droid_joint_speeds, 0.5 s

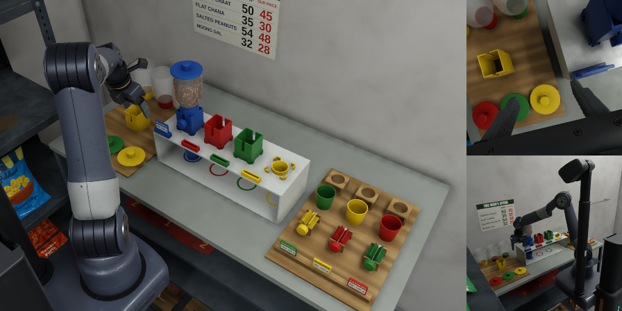R joints -41 26 86 -15 55 48, 457 281 205, 31 -2 -95, 0 -100 2, 78. Torso joints 541. Base. Camera -264 -594 1053, 59 42 -69, 58 -81 1

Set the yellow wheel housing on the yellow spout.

[-0.09, 0.66, -0.78, 0.05, 0.18, 0.05, 0.29, 0.000, 0.000, 0.000, 0.000]
